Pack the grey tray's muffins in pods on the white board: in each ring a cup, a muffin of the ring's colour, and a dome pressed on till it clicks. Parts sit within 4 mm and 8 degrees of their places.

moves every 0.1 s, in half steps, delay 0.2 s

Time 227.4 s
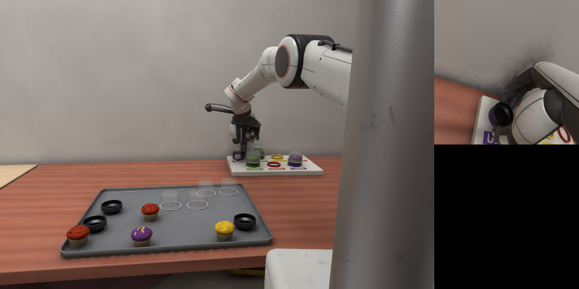C513 R521570538502599510523489597048t521531677i534601678m509599678r486560582l469559574e542490399

hold
Rt500497500
hold
R501496498
R500484496t501499500
R499468490t501501500m500502500r500499502l500499502
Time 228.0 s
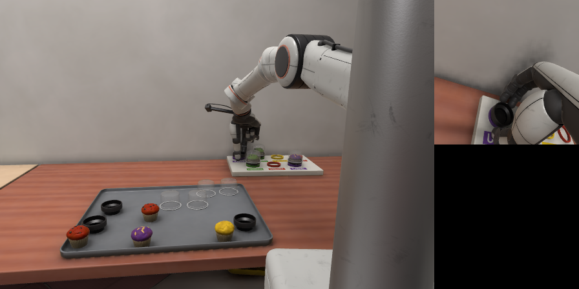C513 R521570538502599510523489597053t521527676i534603678m509601678r486560582l469559574e542490400

R491454469500498500500t500502500i500501500r500498506l501497504
R480452444m500502500r500498506l501497505
R471460424499496502500r499500505l501497505
R467476410499494502500m500501500r499501504l501498504
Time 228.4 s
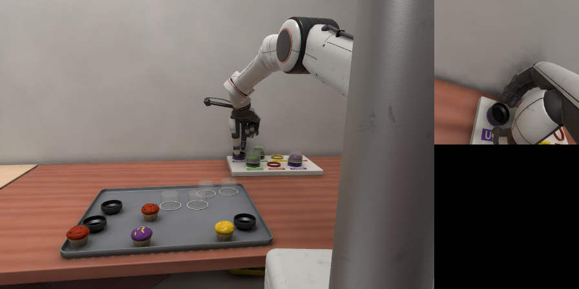C513 R518561530502599511522489597053t521529676i534604678m509603678r486558588l470556578e542477394

R466488401498496503500r500500503l500500502
R463494398498496503500r500500503l501500502
R463498398496494502500l500500502
R463500398496494502500r500499502
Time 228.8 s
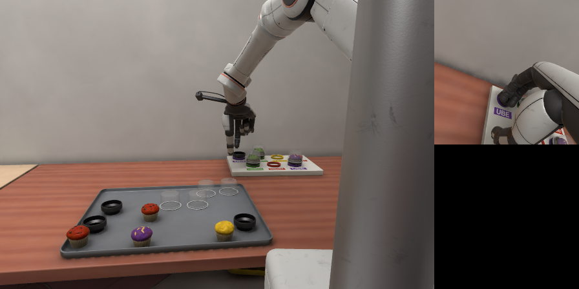C513 R511558512499599512519488598053t521529676i534604678m509604678r486558591l470555581e541457381

R463500398496496502500r500499502l500501502
R463500398496496502500
R461500397496494502500
R462500396496494502500
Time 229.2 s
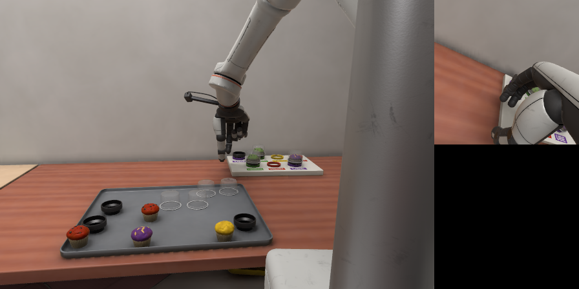C513 R502558490497599511515489598053t521529676i534604678m509604678r486557594l470555584e540445368

R461500397496494502500
R462500400496494502500
R463500398496496502500
R463500398498496503500
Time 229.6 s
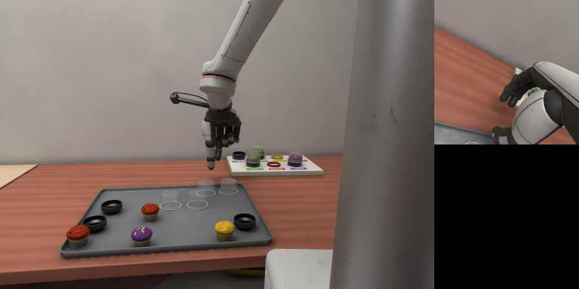C513 R492558465495599510510490599053t521529676i534604678m509604678r486557594l470555584e540437355

R463500398498494503500
R461502397496494502500
R462500400496494502500
R462500400496494502500
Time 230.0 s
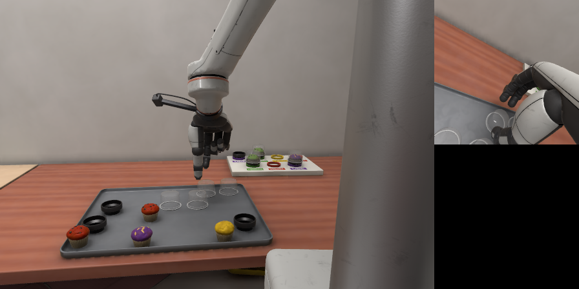C513 R484558445492599510507490599053t521529676i534604678m509604678r486557594l470555584e541432343

R462500400496494502500
R462502400495494504500
R460500399495494504500
R461500402496494502500
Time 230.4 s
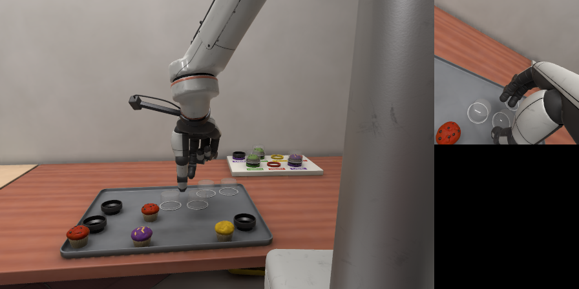C513 R476559423490599509503491600053t521529676i534604678m509604678r486557594l470555584e543428334

R461502402496494502500
R459504401496494502500
R462508405496494502500
R465512411496494502500
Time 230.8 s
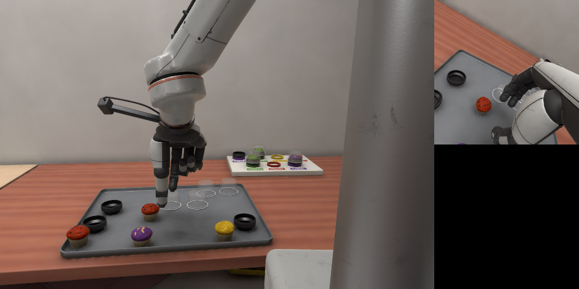C513 R466559399487599508499492600053t521529676i534604678m509604678r486557594l470555584e545427326

R475518433496496502500
R483522462
R491518483
R498508496497498501500
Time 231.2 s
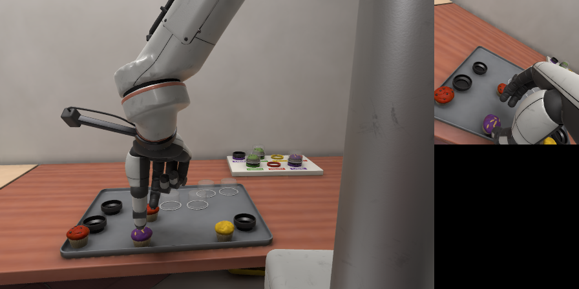C513 R461563386486599507497492600053t521529676i534604678m509604678r486557594l470555584e543427324

hold
R503498499
Rt500501500i500499500m500499500
R500506500i499500500m499500500
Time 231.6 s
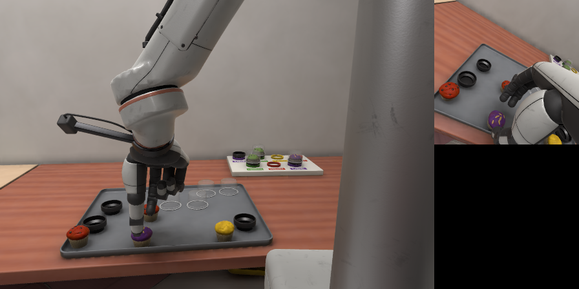C513 R461564386486599506496494600053t521529676i534604678m509604678r486557594l470555584e542427324

R502516501t500504500i499498500m500498500r500500498l501500499
R502526501t500503500i500497500m500497500r500500499l501500500
R502532501t500502500i500499500m500499500
R503532499t500499500r500500501l500500501
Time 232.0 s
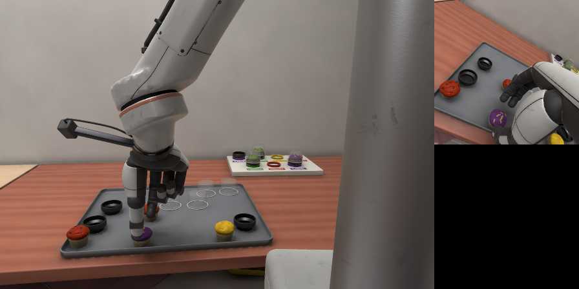C513 R461567386486599506496494600049t522532676i533602678m509602678r486557593l470555584e539428325

R503522499t499500500i500499500m500499500
R501510498t500504500i500497500m500497500r500500498l500500499
Rt500506499m500497499r500500496l501500496
Rt500499500i500501500m500501500r500500501l500500501
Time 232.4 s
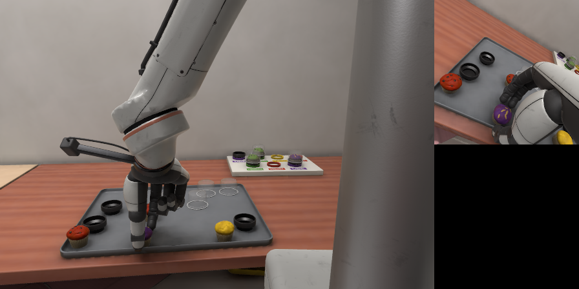C513 R461573386486599506496494600045t521534676i534600678m509600678r486557593l470555584e535430327

Rt500498500i500501500m500500501r500500502l500500502
Rm500500501
Ri500499500
R502500501
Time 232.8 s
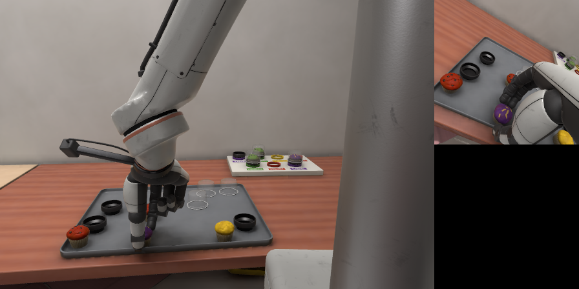C513 R461572386486599506496494600045t521533676i534600678m509600678r486557594l470555585e535430327

R503500502
hold
R502498501
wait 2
Rt500503500i500496500m500495500
Rt500504500i500495500m500494500
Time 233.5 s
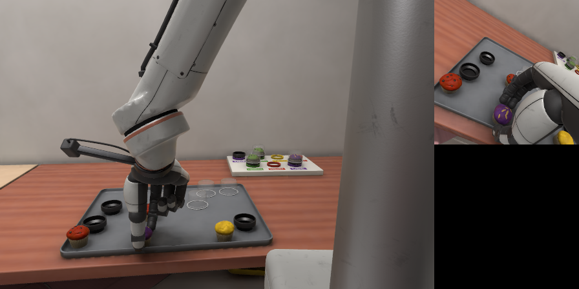C513 R461573386486599506496494600045t521533676i534600678m509600678r486557594l470555585e535430327

hold
Rt500503500i500495500m500494500
Rt500499500i500499500m500499499
Rt500504499i500498499m500498498r500500498l501500498
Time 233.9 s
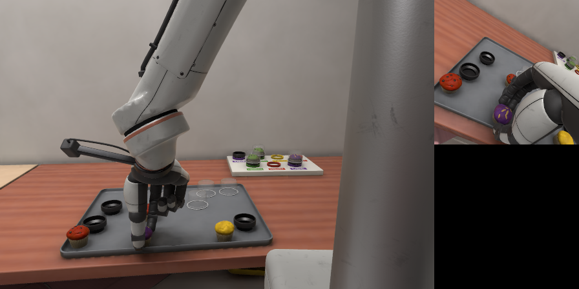C513 R461573386486599506496494600037t521536676i534595678m509594678r486557594l470555585e535430327

R503494499t500505499m500499499r500500496l501501496
R503480499t500506499m500498500r500500496
R504462505r500500496l501501496
R509440520500502500500i500498500r500500496l500501497
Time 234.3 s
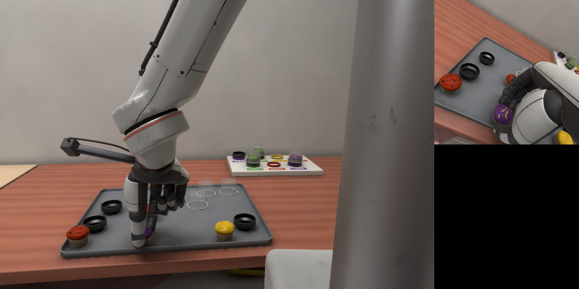C513 R461571386486599506496494600036t521537676i534594678m509594678r486557590l470556581e536429326

R519430542500504500500m500497499r500500496l500501497
R530446570500504500500r500501497l500501497
R538468593500506500500
R541484602500508500500i499498500r499502498
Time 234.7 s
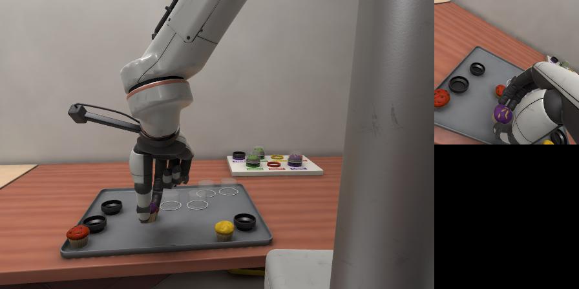C513 R465558395486599506498493600035t521537676i534594678m509593678r486557586l470557578e546426325

R542492600500508500500
R542494600502508501500
R542496600503508499500
R544498601503508499500
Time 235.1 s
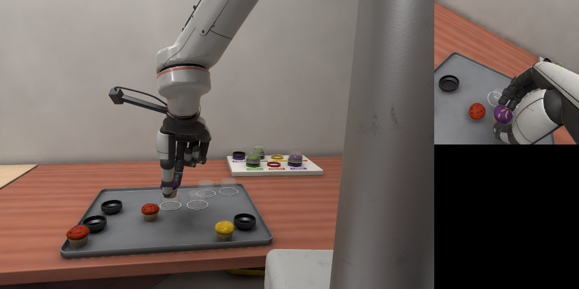C513 R473556417486599505503495600034t521538676i533593678m509593678r486559584l470558576e546427330

R542498600503508499500
R542496600503508499500
R542496600503508499500
R541496602504508500500
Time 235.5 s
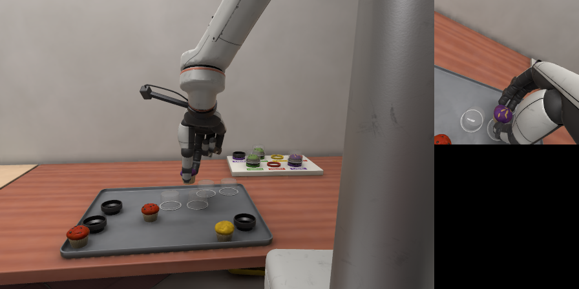C513 R482556440487599506508495600033t521538676i533593678m509592678r486559584l469558576e544430340

R543496603504508500500
R544496601503508499500t500504500i500498500r500501499
R542496600502508501500
R540496601502508501500m500498500
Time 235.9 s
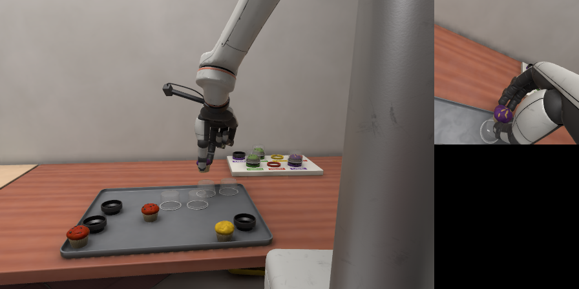C513 R492555463487599507513495599033t521539676i533593678m509592678r486559584l470558576e542434352

R541496602503508499500t500504499i500497499m500497500
R542496600503508499500m500496499
R544496601504508500500t500505499i500497499m500496499
R543496603504506500500
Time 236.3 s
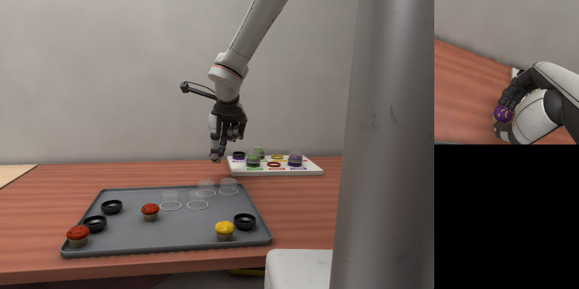C513 R501555485488599507519495598031t521539676i533592678m509592678r486559584l470558576e542442365

R542498600503506499500
R541498602503508499500
R541498602503508499500
R541498602504508500500
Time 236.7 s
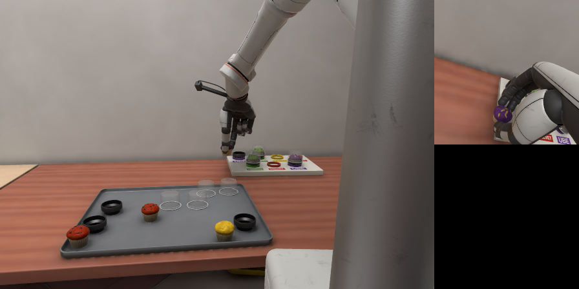C513 R511555511488599508524495597030t522540676i534591678m509591678r486559584l470558576e543453378

R541502599504508500500
R536508587504508500500
R531512577503506499500
R523516556503504499500
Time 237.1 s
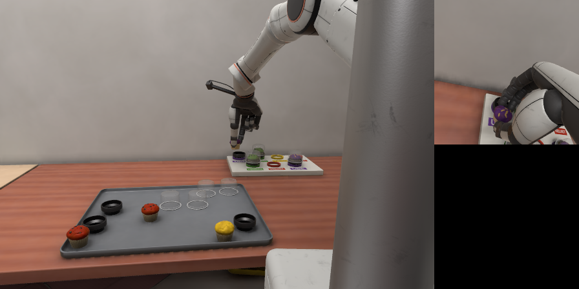C513 R518555529488599509528495596030t522540676i534591678m509591678r486559584l470558576e545470392

R513522533
R505516515504502500500
R502506504t500503500
Rm500498500
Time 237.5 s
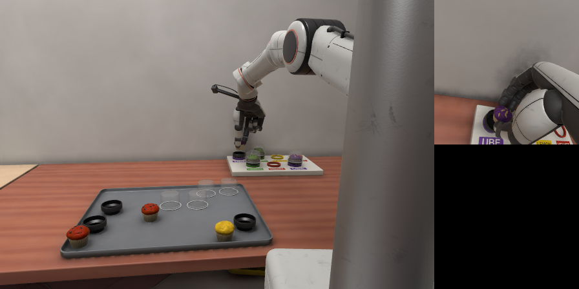C513 R522559538489599509530494595029t522540676i534591678m509591678r486559584l470558576e545484398

Ri500499500r500500501
Rt500503499r500499501l501500501
Rm500498499
hold
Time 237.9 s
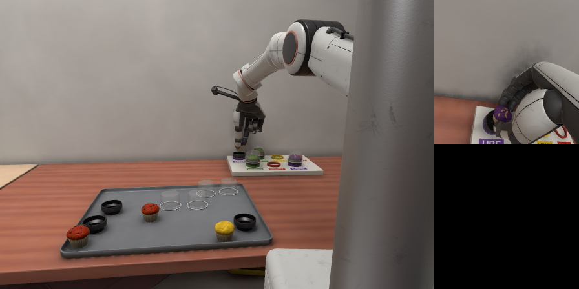C513 R522559538489599510530493595030t522540677i534591678m509591679r486559585l470558577e545483398

hold
R502496497
hold
hold
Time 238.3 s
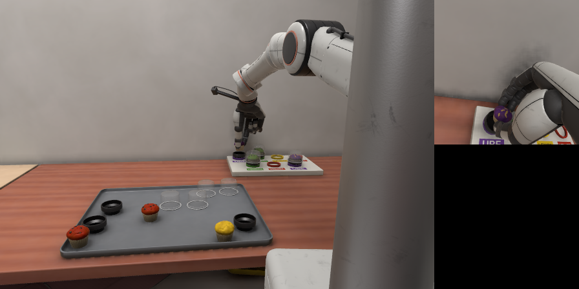C513 R522559538489599510530493595029t522540676i534591678m509591678r486559585l470558577e545483398

hold
R499508497
R499518497
R500524496
R502520497
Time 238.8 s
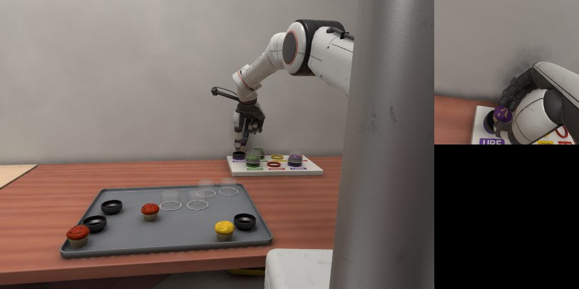C513 R521561538489599510530494595029t522540676i534591678m509591678r486559585l470558577e545484398

R501514498
R501512498
hold
R502502497
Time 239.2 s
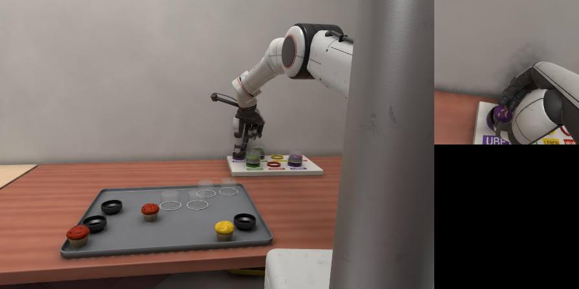C513 R521565538489599510530493595029t522540676i534591678m509590678r486559585l470558577e545485399

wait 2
Rt500502500m500499500
Rt500501500i500500501m500500501
Rt500499500i500501500m500501500
Rt500498500i500502500m500502500
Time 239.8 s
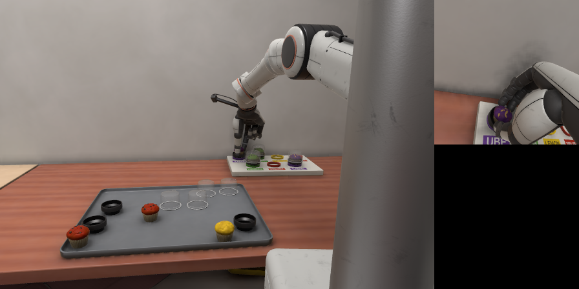C513 R521566538489599511530493595030t522540677i534591678m509591678r486559585l470558577e545485399

Rt500497500i500503500m500503500
Rt500497500i500504500m500504500
Rt500491500i500509500m500512500r500500503l500499502
Rt500491500i500509500m500515500r500500504l500498504
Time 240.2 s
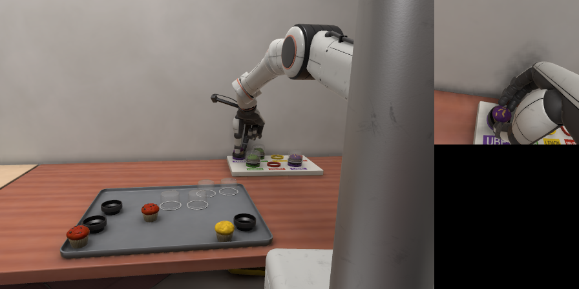C513 R521566538489599511530493595034t521537677i534594678m509592678r486559585l470558577e545485399

Ri500507500m500509500r500501505l500498506
Rt500498500m500502500r500500503l501498504
Ri500501500r500500503l501500503
Ri500501500
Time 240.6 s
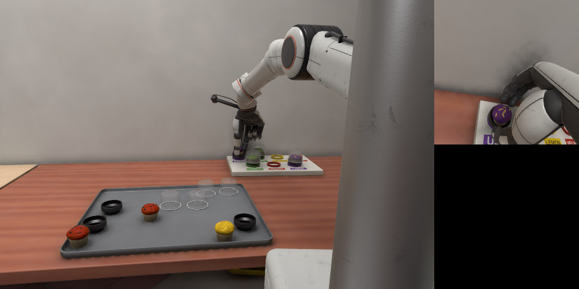C513 R521566538489599510530493595054t521529677i534603678m509606678r486559590l469555582e545485399

R501490498r500499502
R501476498r500499502l500500501
R501456491
R501436479r500499501
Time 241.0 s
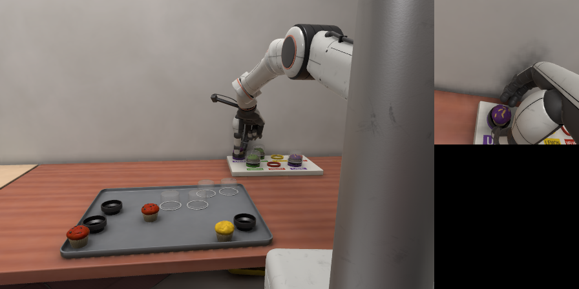C513 R521563538489599511530493595054t521529677i534604678m509604678r486558593l470555584e545485399

R496436460
R490458438
R486480422497498501500
R486492410497496501500
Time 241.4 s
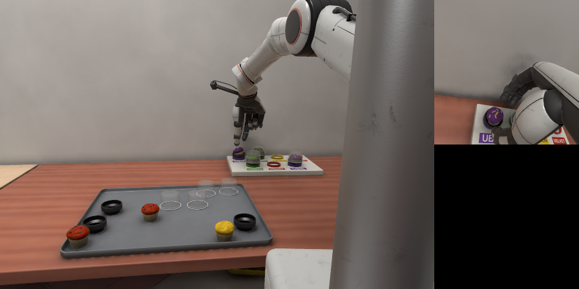C513 R520553530489599511530493595054t521529677i534604678m509604678r486557594l470555585e545469392

R486500403
R485506400498498499500
R485508400498498499500
R486510398498498499500
